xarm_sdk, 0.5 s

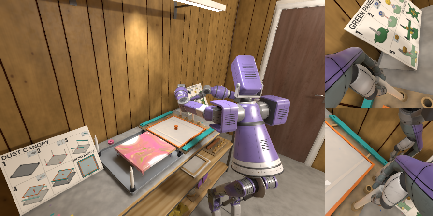R 593 103 1030, 0 0 -100, 75 66 0, 11, tips 15 31 124, 23 56 125, 6 57 126, -10 41 58. L 722 182 1030, 0 0 -100, -94 33 0, 10, tips 15 -32 124, 24 -58 126, 6 -57 125, -10 -42 57. Base. Camera -705 768 1644, 88 -24 -40, -26 -97 1
right.set_servo_cartesian([593.4, 103.3, 1030.0, 179.9, 0.3, 131.1])
right.set_gripper_position(95)
right.move_thumb(15.5, 30.9, 124.0)
right.move_index(23.5, 56.1, 125.1)
right.move_middle(5.8, 57.1, 125.6)
right.move_ring(-9.9, 41.1, 58.4)
left.set_servo_cartesian([722.3, 181.6, 1030.3, -179.9, 0.0, -109.1])
left.set_gripper_position(88)
left.move_thumb(14.9, -32.5, 124.3)
left.move_index(24.5, -57.9, 125.8)
left.move_middle(5.7, -57.1, 124.8)
left.move_ring(-10.1, -42.0, 56.5)
base.move(0.0, 0.0, 0.0)

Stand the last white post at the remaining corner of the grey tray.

right.set_servo_cartesian([598.5, 88.4, 1083.0, 174.0, 1.5, 126.0])
right.set_gripper_position(0)
right.move_thumb(15.5, 39.9, 122.0)
right.move_index(22.5, 52.2, 124.1)
right.move_middle(5.8, 51.2, 122.6)
right.move_ring(-9.9, 42.1, 56.4)
left.set_servo_cartesian([678.1, 179.2, 1089.8, -175.1, 4.1, -119.0])
left.set_gripper_position(0)
left.move_thumb(16.8, -44.6, 120.3)
left.move_index(22.6, -49.8, 122.8)
left.move_middle(5.5, -52.9, 123.0)
left.move_ring(-10.0, -42.6, 55.8)
